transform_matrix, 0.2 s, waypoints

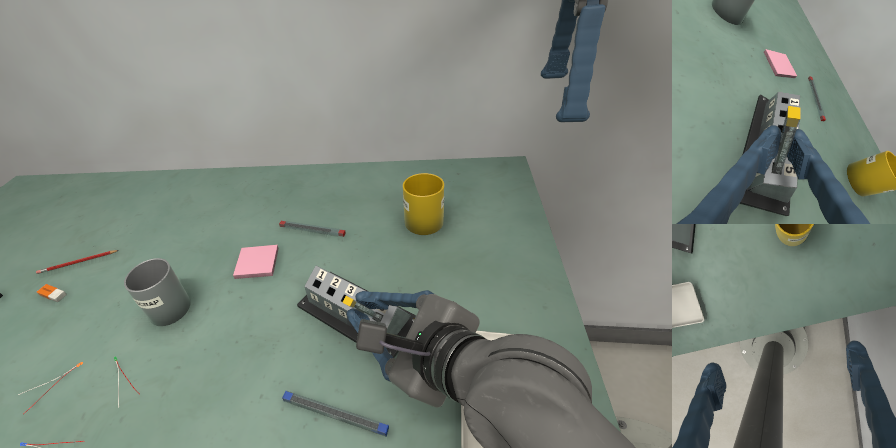R 400 -115 288, 0 0 -100, 8 -100 0, 124. L 621 156 105, 72 -54 -43, -31 -81 50, 8. Camera 491 464 533, 33 -70 -63, -94 -31 -15
right matrix: 0.997 0.077 -0.001 0.400 0.077 -0.997 0.002 -0.115 -0.001 -0.002 -1.000 0.288; gripper: 0.124
left matrix: 0.622 -0.310 0.719 0.621 0.227 -0.808 -0.544 0.156 0.750 0.501 -0.432 0.105; gripper: 0.008

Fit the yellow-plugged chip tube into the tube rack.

left matrix: 0.621 -0.311 0.719 0.625 0.225 -0.808 -0.544 0.166 0.751 0.500 -0.432 0.121; gripper: 0.000
